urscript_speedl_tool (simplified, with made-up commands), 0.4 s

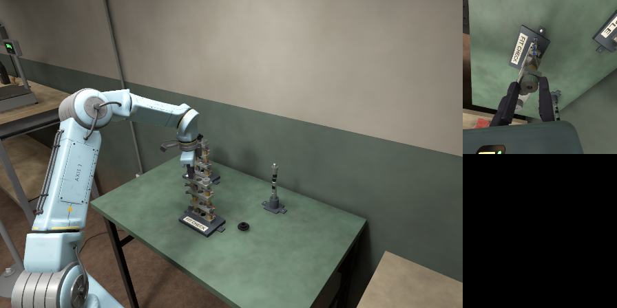R -170 562 955, 0 100 2, -1 -1 100, 33. Base. Camera 767, -2 47 88, 100 5 0

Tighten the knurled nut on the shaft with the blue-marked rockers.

speedl(in_tool([0.025, -0.011, -0.002, -0.02, 0.01, -1.83]), a=5)
rq_move(137)
set_base([0.000, 0.000, 0.000])
